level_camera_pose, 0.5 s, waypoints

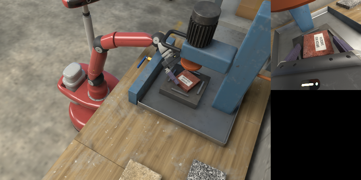R 251 902 746, 59 46 -66, -74 -1 -67, 110. Camera 1849, 0 81 59, 100 -1 0
R563726436559546434426499433110

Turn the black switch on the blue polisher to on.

R566717450559536428428483433110
